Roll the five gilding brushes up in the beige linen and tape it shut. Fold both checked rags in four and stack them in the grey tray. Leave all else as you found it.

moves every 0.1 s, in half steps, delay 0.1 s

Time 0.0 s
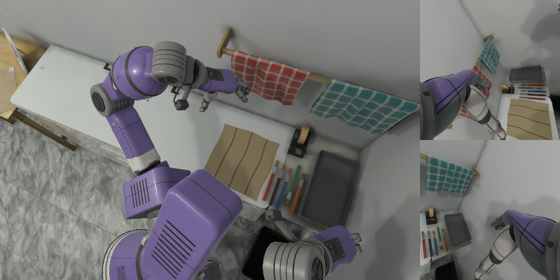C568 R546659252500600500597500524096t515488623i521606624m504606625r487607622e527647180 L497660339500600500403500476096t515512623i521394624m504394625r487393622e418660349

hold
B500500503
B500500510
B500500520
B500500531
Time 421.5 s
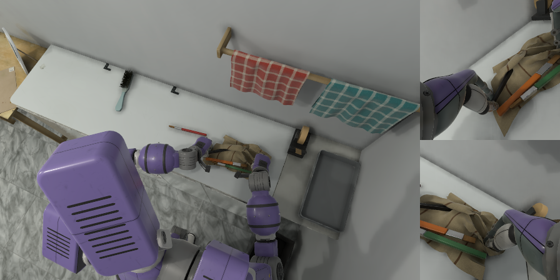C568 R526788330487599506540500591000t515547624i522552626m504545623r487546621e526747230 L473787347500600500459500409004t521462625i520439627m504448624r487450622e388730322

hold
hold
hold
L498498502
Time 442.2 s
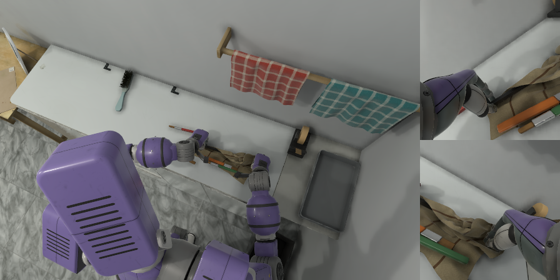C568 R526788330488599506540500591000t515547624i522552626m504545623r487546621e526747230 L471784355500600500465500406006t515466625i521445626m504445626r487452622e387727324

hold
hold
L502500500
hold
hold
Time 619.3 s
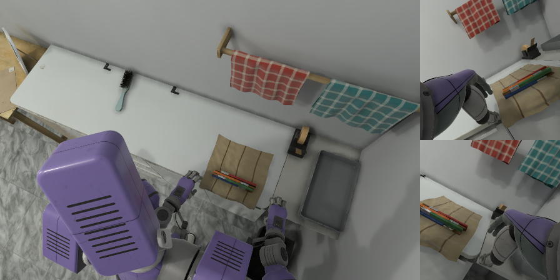C568 R535772281496594533539471587057t515511625i521583625m504583625r487583622e531714172 L464775308531589535463545418050t515485625i521421625m504420625r487421622e383730320

R471516497511500494500 L503510493508500497500e495518481
R471516497511500494500 L501510494510500496500e495516481
R471518499513500494500 L501510492510500496500e494516479
R471518499513500494500 L503510493507500495500e494516479
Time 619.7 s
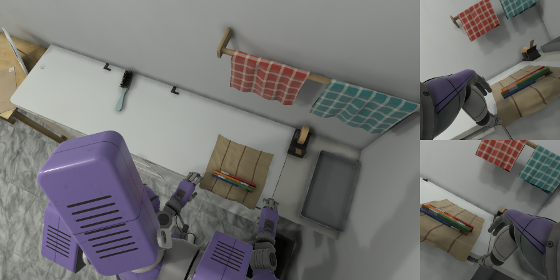C568 R529775281501591542537461584059t515509625i521584625m504583625r487584622e517721168 L464777307533586540465550421059t515490625i521416625m504416625r488415622e382734315

R473518499513500494500 L503512493507500495500e497514480
R473518497515502493500 L501512494510500496500
R473518499517502493500 L501512494511500496500
R473522499519500491500 L501514494513500494500
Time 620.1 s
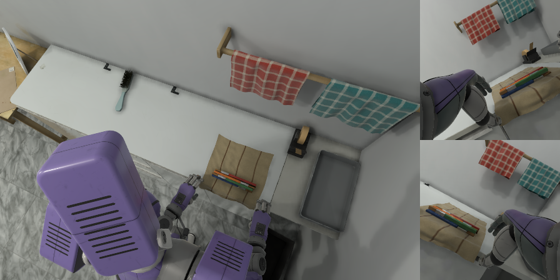C568 R522779281506585553535449578059t515509625i521584625m504584625r487584622e495727168 L465780306536581546467557425059t515490625i521416625m504416625r488415622e382738310

R477522498521500490500 L503516493513500494500e500516478
R483524497521500490500 L501520494515500493500e497518472
R489526498520500488500 L499522496515500493500e499518474
R496530499521500490500 L500526498517500493500
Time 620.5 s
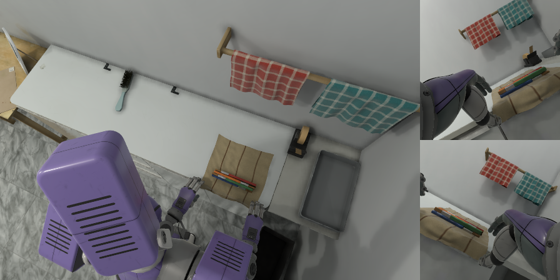C568 R518783281513575565530435569059t515509625i521584625m504584625r487584622e479732173 L465784305539574555470567432059t515490625i521416625m504416625r488415622e383742305

R498534500521500492500 L500530500519500491500
R502532502521500490500 L502532502521500490500e509518472
R503528506521500490500 L503530504521500490500e506520464
R504524511517500493500 L504526511517500493500e510514476
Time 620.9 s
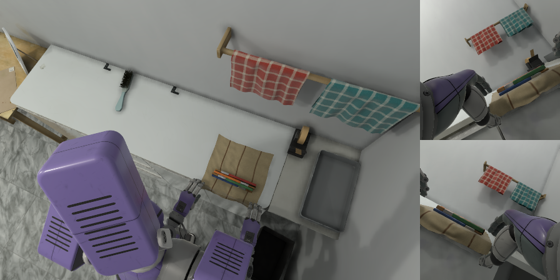C568 R518790282518562576525422558059t515509625i521584625m504584625r487584622e473738182 L466790305544562565474578443059t515490625i521416625m504416625r488415622e385746299

R507518519511500496500 L507520519511500496500
R513512526508500497500e522520523 L510512525508500497500
R513508528e523518518 L513506526506500497500
R513500526502500500500e515512514 L513498526
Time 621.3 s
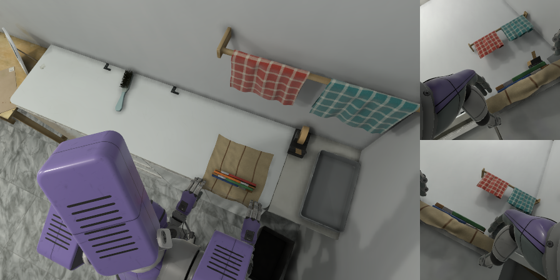C568 R520793287520555581522417551059t515509625i521584625m504584625r487584622e476743188 L467793310546554570478584450059t515490625i521416625m504416625r488415622e388747298

R510492523 L510492525
R507482515 L507482515
R503474504498500500500 L501474506498500500500
R497468496496500501500 L497470496496500501500
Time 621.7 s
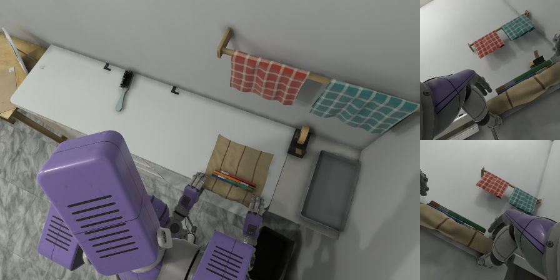C568 R522791291520554582522416550061t515508625i521584625m504584625r487584622e478743187 L469790314546554570478584450060t515491625i521416625m504416625r488415622e387745301

R497470492494500503500t500502499 L496470490494500503500
R497478492494500503500 L497476492494500503500
R497482494496500503500 L499482496
L500492498498500500500
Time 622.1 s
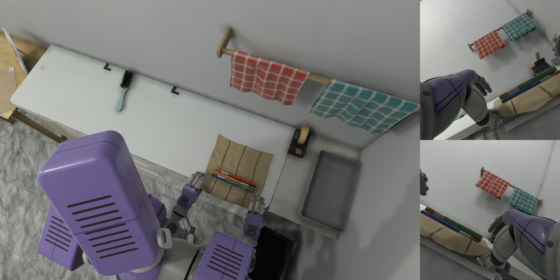C568 R521785289519558579524419554059t515510624i521584625m504584625r487584622e477740183 L469785312545558568476581447060t515491625i521416625m504416625r488415622e384744302

hold
R500500500
hold
hold
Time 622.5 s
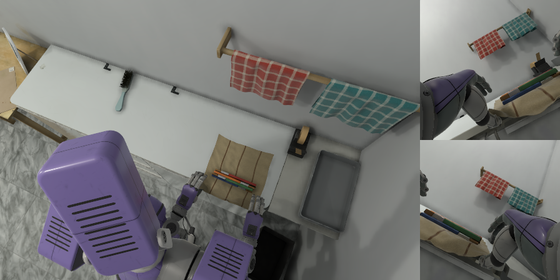C568 R521784289519558579524419554059t515510624i521584625m504584625r487584622e477740182 L469784312545558568476581446060t515491625i521416625m504416625r488415622e384744303

hold
L500498500
hold
hold
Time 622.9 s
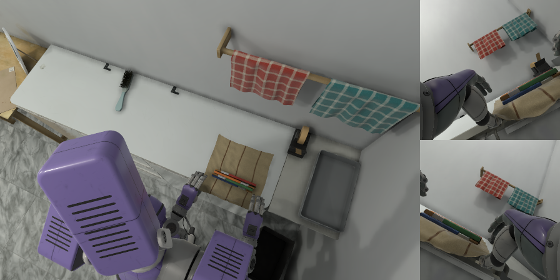C568 R521784289519558579524419554059t515510624i521584625m504584625r487584622e477740182 L469784312545558568476581446060t515491625i521416625m504416625r488415622e384744303

hold
R500500500498502498500t500505501i500496500m500496500r500496500 L500502500t500496500i500504500m500504500r500504500
R502502498t500506501i500495500m500495500r500495500 Lt500495500i500505500m500505500r500505500
Ri500495500m500495500r500495500 L498502500498502500500t500495500i500505500m500505500
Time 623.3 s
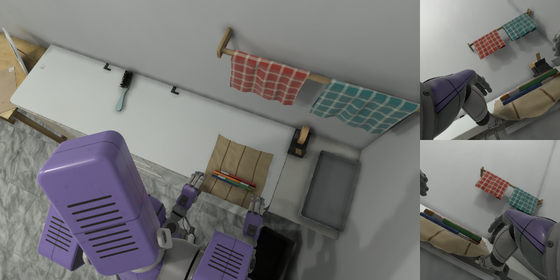C568 R521784289520559579524419554054t515512624i521582625m504582626r487582622e477739182 L469784312545558568476581446056t515489625i521418625m504418625r488417622e384744302

R500502500498500500500t500504500i500495500m500495500r500495500 L500502500t500496500i500505500m500505500r500505500
Rt500504500i500495500m500495500r500495500 L500502500498500502500t500496500i500505500m500505500r500505500
R500502500i500495500m500495500r500495500 L500502500t500496500i500505500m500505500r500505500
Rt500504500i500495500m500495500r500495500 L500502500t500496500i500505500m500505500r500506500
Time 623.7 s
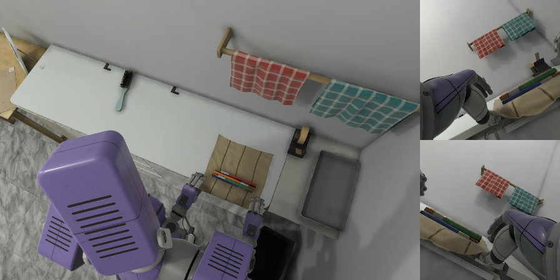C568 R521785289520560578524420555042t515518625i521575625m504575626r487576622e477739182 L469785312545559567475580445044t515484625i521425625m504424625r488424622e383743303

R500502500498500500500t500505500i500495500m500495500r500495500 L500502500498500500500t500495500i500505500m500505500r500506500
R500502500496500503500t500505500i500495500m500494500r500495500 L500502500t500495500i500505500m500505500r500506500
R500502500496500503500t500505500i500495500m500494500r500495500 L500502500496500501500t500495500i500505500m500505500r500506500
Rt500505500i500495500m500494500r500495500 L500502498496500503500t500494500i500505500m500505500r500506500
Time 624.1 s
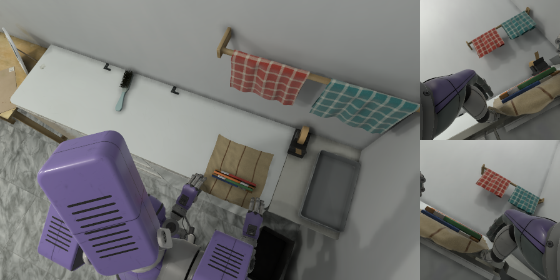C568 R521785289519561577525421556031t515523625i521569625m504568626r487570622e477739182 L469785312545560566475579444033t515478625i521431625m504431625r488431622e383743303

R500502500496500501500t500506500i500495500m500494500r500494500 L498502498496500503500t500494500i500505500m500505500r500506500
R498502498t500506500i500495500m500494500r500495500 L498502498496500501500t500494500i500505500m500505500r500506499
R498502498496500501500t500506500i500495500m500494500r500494500 L500502500496500501500t500494500i500505500m500505500r500506499
R500502498496500503500t500506500i500495500m500494500r500494500 L500502498496500503500t499494500i500505500m500505500r500506500
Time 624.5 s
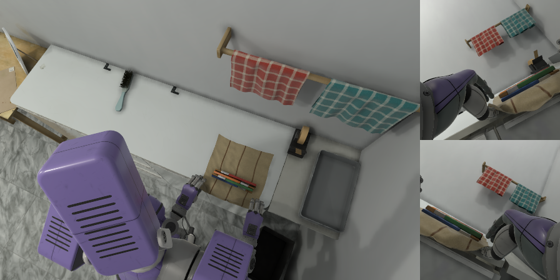C568 R521786288519563575525423558017t515530625i521563625m504561626r487563622e478739181 L468786312544563564474577442019t516471625i521437626m504437625r488438622e383743303

R500502498496500503500t499506500i500495500m500494500r500494500 L500502498496500503500t499494500i500506500m500505500
R500502498496500501500t499506500i500495500m500494500r500494500 L498502498496500503500t500494500i500506500m500505500r500505500e503496506
R500502498496500501500t500506500i500495500m500494500r500494500 L498502498496500501500t500494500i500506500m500505500r500505500
R500502498494500503500t500506500i500494500m500494500r500494500 L500502498496500501500t500494500i500506500m500505500r500505500
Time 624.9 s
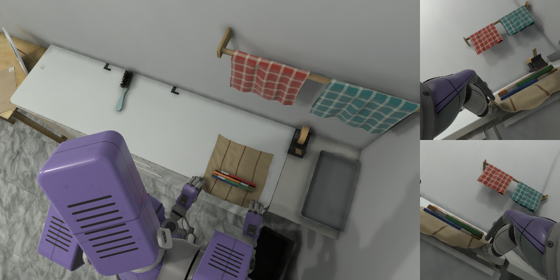C568 R521786288518565574526425560005t515536625i521558626m504554626r487556622e478738181 L468786311543565562473575440007t515465625i521443626m504442625r488444622e383743303

R499502496494500503500t500507500i500494500m500494500r500494500 L499504496494500503500t500493500i500506500m500506500r500505500
R500500498496500503500t500507499i500494499m500496499r500494500 L500502498494500503500t500493500i500507499m500506500r500505500
R500500500496500503500t500508499i500493498 Lt500493499m500506500r500505500
Rt500509497m500496498 L500498502498500500500t501493497i500506498m500502499
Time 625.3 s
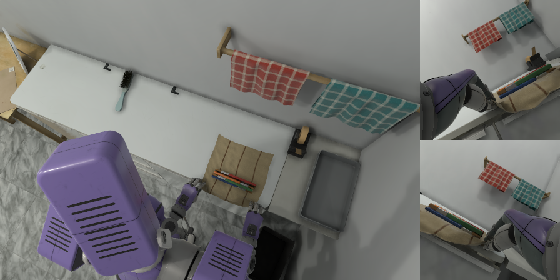C568 R521787287517568571528427563000t515540626i521553626m504549627r487549622e479737179 L468787311542568560472573437000t515460626i521448626m504449626r488450622e382742304

Rt501515494i499490496m500494497 Lt501486495i499510496m501504498
Rt501521492i498487495m501493496 L500500500t502480493i498513495m501505497
Rt502521493m501494497
hold
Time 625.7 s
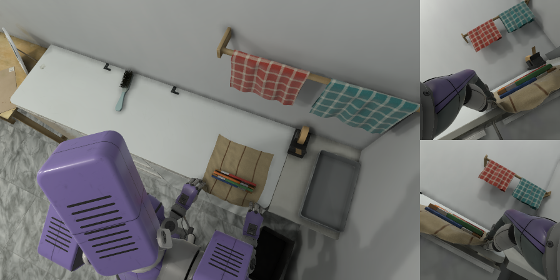C568 R521787287516569571528428564000t515541626i522551626m504548626r487547622e480737179 L468787311542569559472572437000t514458625i521449626m504452625r488453622e382742304

Li499513495
hold
hold
hold
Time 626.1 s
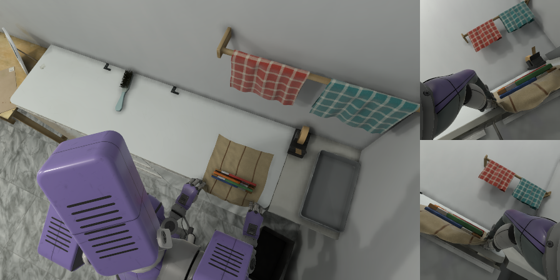C568 R521787287516569571528428564000t515541626i522552626m504548626r487547622e480737179 L468787311542569559472572437000t514457625i523449626m504452625r488453622e382742304

hold
hold
hold
hold
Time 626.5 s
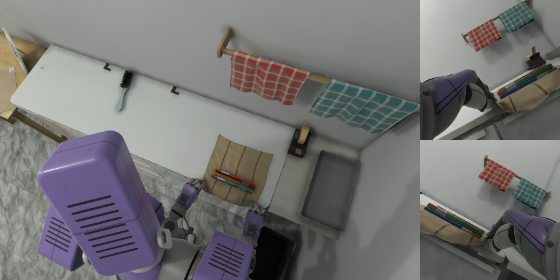C568 R521787287516569571528428564000t515541626i522552626m504548626r487547622e480737179 L468787311542569559472572437000t514457625i523450626m504452625r488453622e382742304

hold
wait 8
R500494500494500501500 L500494500494500503500
R500488502489500504500 L500488502489498506500
R503480504483500507500 L501480504483498509500
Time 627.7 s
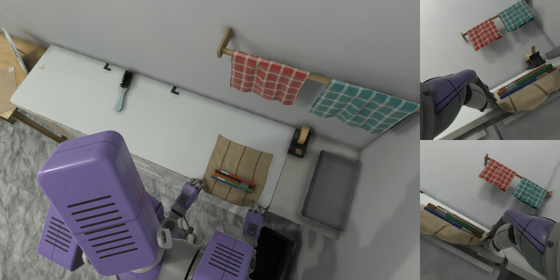C568 R521786287516571568529430566000t515541626i522552626m504548626r487547622e481737178 L468786311541571557471570435000t514457625i523450626m504452625r488454622e382742304

R505476503479500510500 L501476504479500510500
R503476506478500512500 L503476508477500510500
R506478509475500510500 L504478511475500510500
R507480515477500510500 L505482515477500510500e499480527
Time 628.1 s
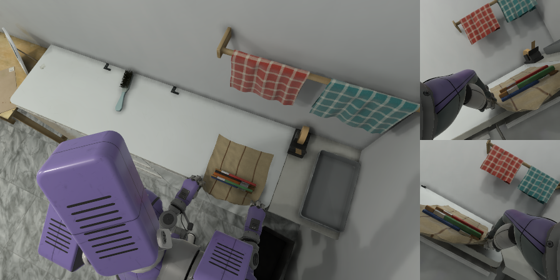C568 R521781288510582556534444576000t515541626i522552626m504548626r487547622e491734174 L468781312535582545466556424000t514457625i523450626m504452625r488454622e379739307

R509478519477500510500 L507480519475500510500
R509484519475500510500 L508482521476500512500
R509486519475500510500 L510484521476500512500
R510486521476500512500 L510486521475500510500
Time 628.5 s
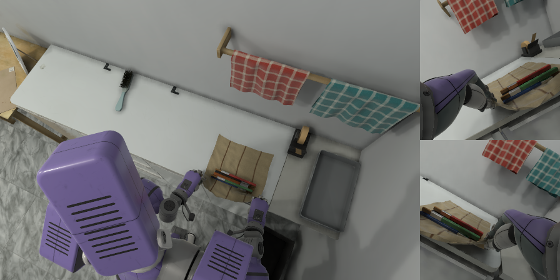C568 R523778292502592538538463585000t515542626i522552626m504548626r487547622e512734178 L470777316527593527462536415000t514457625i523450626m504452625r488454622e379734314

R512488522476500512500 L510488523477500510500
R512490522475500510500 L510492525477500510500
R512492522475500510500 L510494523475500510500e513476530
R512494522475500510500 L510494525476500512500
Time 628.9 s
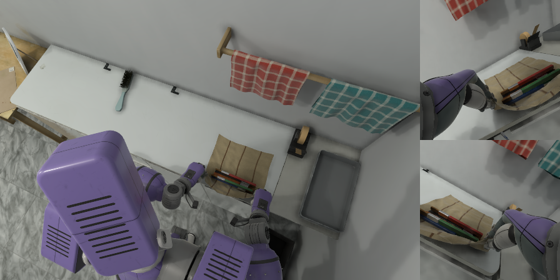C568 R525776296494598521540483590000t515542626i522552626m504548626r487547622e527735189 L472776320519598509460517410000t514457625i523450626m504452625r488454622e381729320

R510498523475500510500 L510496525476500512500
R510500525475500510500 L510500525475500510500
R510502525475500510500 L510502523477500510500
R509502519481500509500 L509502517481500509500
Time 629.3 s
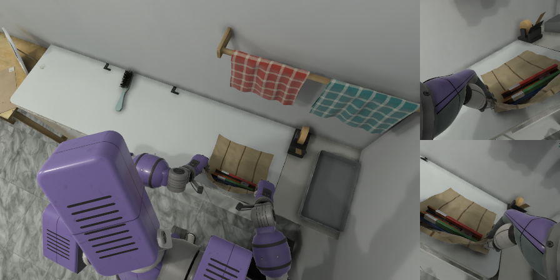C568 R527776301487599502541504591000t515542626i522553626m504548626r487547622e535737203 L473776324511599492459497409000t514457625i523450626m504452625r488454622e384725324

R506502513487498506500 L506502511485500507500
L501502506
R500500500498500500500
hold
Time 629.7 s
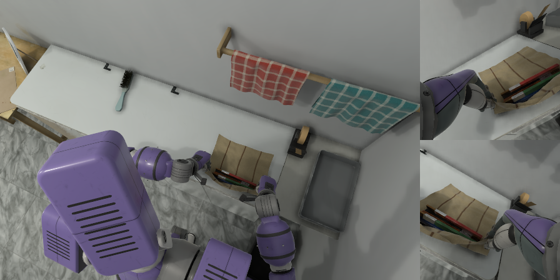C568 R528776302484599496540511591000t515542626i522553626m504548626r487547622e537737208 L474776326508599485459490409000t514457625i523450626m504452625r488454622e385724326

L500500500
hold
hold
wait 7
R502498502498500502500 L501500504498500500500
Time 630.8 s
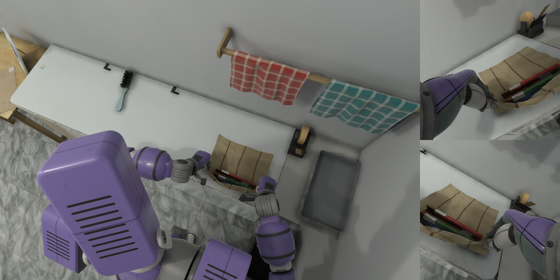C568 R528776302484599496540510591000t515542626i522553626m504548626r487547622e537737208 L474776326508599485460490409000t514457625i523450626m504452625r488454622e385724326

R505498503496500503500 L499498506496500501500
R509498507494500503500 L499498508494500503500
R509500507492500503500 L500500510492500503500
R508500509492500503500 L502500512490500504500
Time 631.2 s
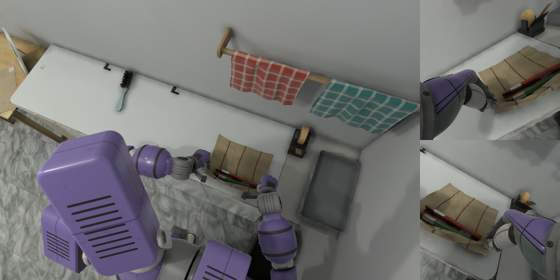C568 R529776303482598493540514591000t515542626i522553626m504548626r487547622e538737210 L474776327507598482460486410000t514457625i523450626m504452625r488454622e385724326

R508500511493500505500 L502500514490500504500
R506500511493500505500 L504500513492500503500
R506502511492500503500 L504502511492500503500
R506504511492500503500 L504504511492500503500
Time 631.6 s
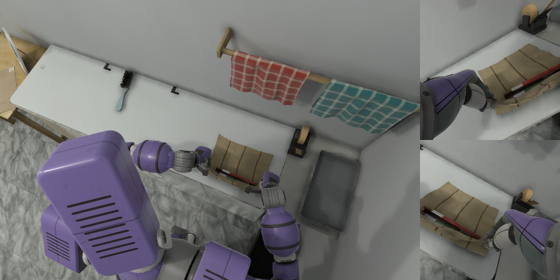C568 R530776305478597487539521590000t515542626i522553626m504548626r487547622e539737214 L475776329504597475460479411000t514457625i523450626m504452625r488454622e387722328

R506504509494500503500 L502504512494500503500e506490509
R505502507496500501500 L504502510496500501500
R503502506496500501500 L503502506496498501500
hold
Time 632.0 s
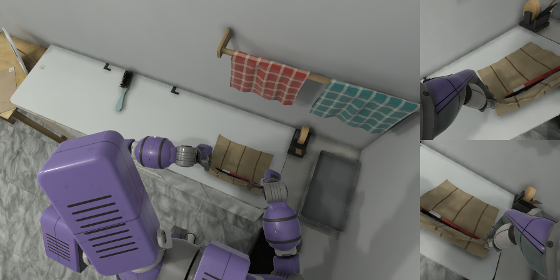C568 R531777307477596483539526588000t515542626i522553626m504548626r487547622e540738219 L475777332503596471461474412000t514457625i523450626m504452625r488454622e388721329

hold
hold
hold
hold
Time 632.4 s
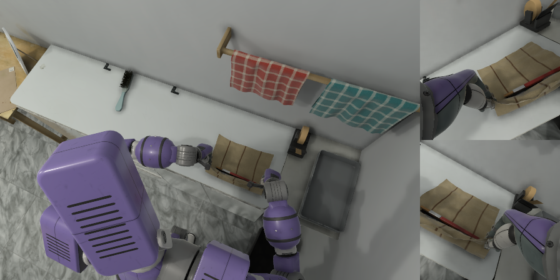C568 R531777307477596482539526588000t515542626i522553626m504548626r487547622e540738220 L475777332503596471461474412000t514457625i523450626m504452625r488454622e388721329

hold
hold
hold
hold
hold
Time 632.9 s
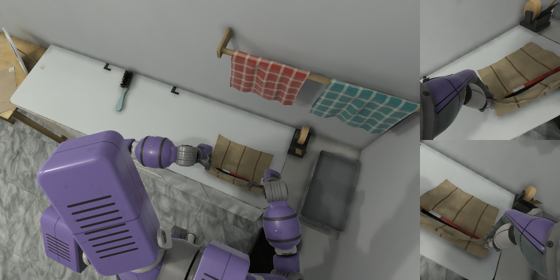C568 R531777307477596483539526588000t515542626i522553626m504548626r487547622e540738220 L475777331503596471461474412000t514457625i523450626m504452625r488454622e388721329

hold
hold
hold
hold
hold
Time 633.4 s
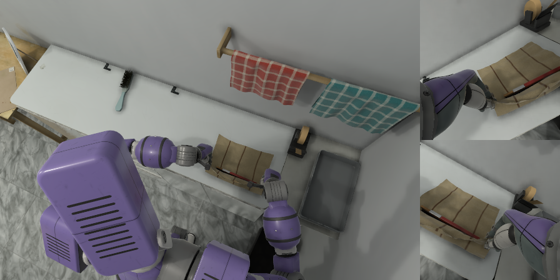C568 R531777307477596483539526588000t515542626i522553626m504548626r487547622e540738220 L475777331503596471461474412000t514457625i523450626m504452625r488454622e388721329

hold
hold
hold
hold
hold
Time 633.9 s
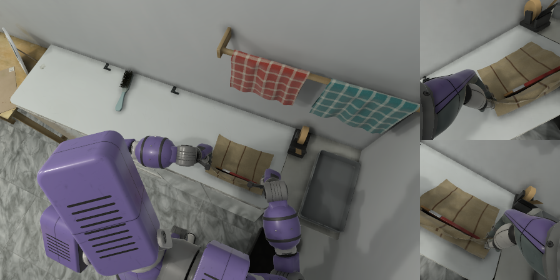C568 R531777307477596483539526588000t515542626i522553626m504548626r487547622e540738220 L475777332503596471461474412000t514457625i523450626m504452625r488454622e388721329

hold
hold
hold
hold
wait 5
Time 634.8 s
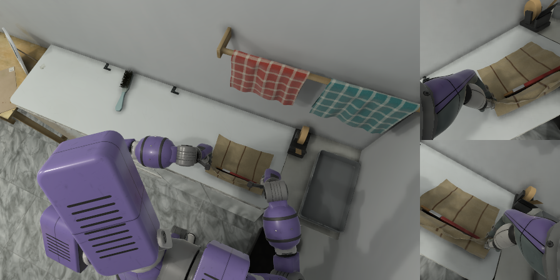C568 R531777307477596483539526588000t515542626i522553626m504548626r487547622e540738220 L475777331503596471461474412000t514457625i523450626m504452625r488454622e388721329

hold
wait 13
R502500502498500500500 L498500502
R504500501 L497500505498502502500
R505500503496500501500 L497500509496502503500
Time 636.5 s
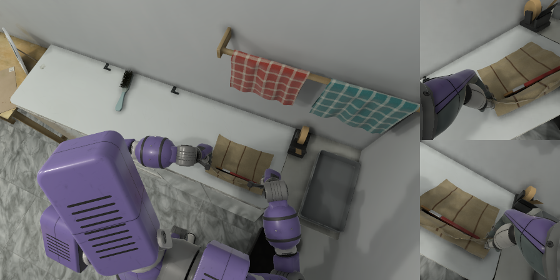C568 R532777307477596482539526588000t515542626i522553626m504548626r487547622e540738220 L475777332503596471461474412000t514457625i523450626m504452625r488454622e388721329

R507500505 L500500510496500503500
R507502507494500503500 L502502510494500503500
R507502507492500503500 L502502510494500503500
R506502509494500503500 L502502510494500503500
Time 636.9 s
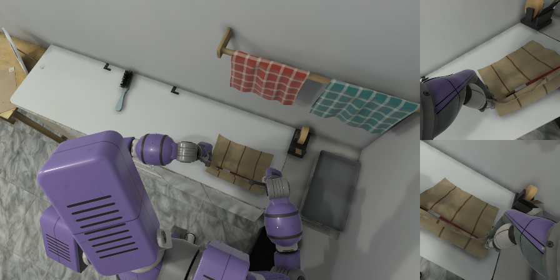C568 R533777308475594478539530587000t515542626i522553626m504548626r487547622e541737224 L475777334500594467461470413000t514457625i523450626m504452625r488454622e389720330

R506502509496500503500 L502502510
R505502507496500501500 L501502508496500501500
L501500506
R502500502 L501500504
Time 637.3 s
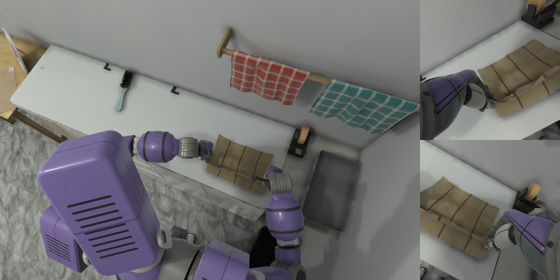C568 R534777309474593475538534586000t515542626i522553626m504548626r487547622e541737226 L475777335499593464461466414000t514457625i523450626m504452625r488454622e390719330

hold
hold
hold
hold
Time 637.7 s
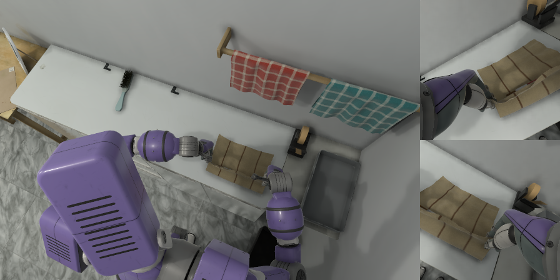C568 R534777310474593475538534586000t515542626i522553626m504548626r487547622e541737226 L476777336499593464461466414000t514457625i523450626m504452625r488454622e390719330

hold
hold
hold
hold
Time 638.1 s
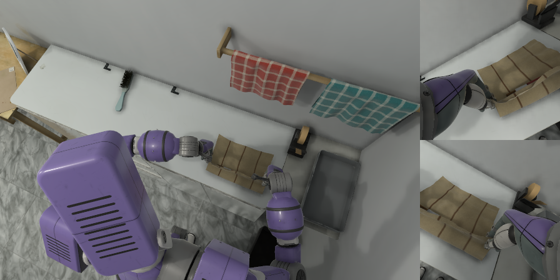C568 R534777310474593475538534586000t515542626i522553626m504548626r487547622e541737226 L476777336499593464461466414000t514457625i523450626m504452625r488454622e390719330

hold
hold
hold
hold
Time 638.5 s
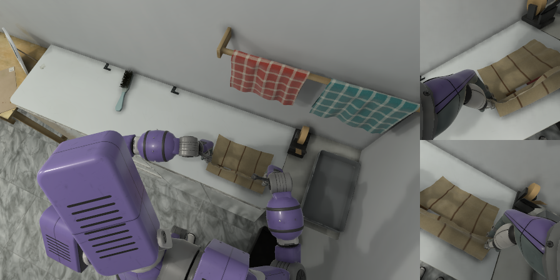C568 R534777310474593475538534586000t515542626i522553626m504548626r487547622e541737226 L476777336499593464461466414000t514457625i523450626m504452625r488454622e390719330

hold
hold
hold
hold
hold
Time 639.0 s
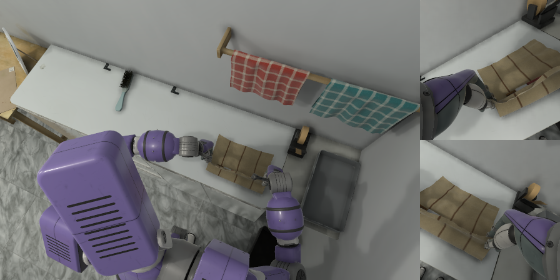C568 R534777310474593475538534586000t515542626i522553626m504548626r487547622e541737226 L476777336499593464461466414000t514457625i523450626m504452625r488454622e390719330

hold
hold
hold
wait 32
R502502502498500500500 L500502502498500502500
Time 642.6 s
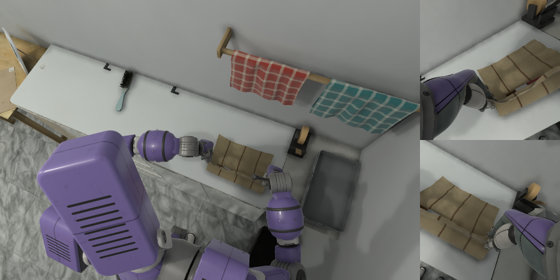C568 R534777310474593475538534586000t515542626i522553626m504548626r487547622e541737226 L476777336499593464461466414000t514457625i523450626m504452625r488454622e390719330

R503502506496500503500 L503502506496500503500
R504504510494500503500 L504504510496500503500
R504506510494500501500 L504506510494500503500
R504506511494500501500 L506506509494500503500
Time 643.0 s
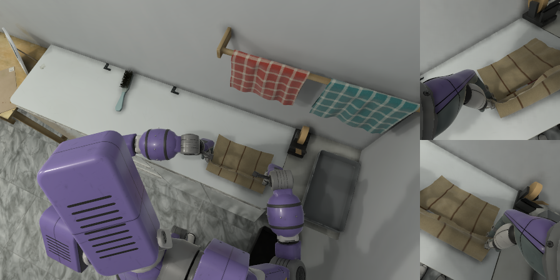C568 R534778311472592472538537585000t515542626i522553626m504548626r487547622e541737229 L476778337498592462462464415000t514456625i523450626m504452625r488454622e391719331

R506506511494500503500 L506506511494500503500
R506508509494500503500 L504508510494500503500
R503508508494500503500 L504508510494500503500
R504508510 L504508510
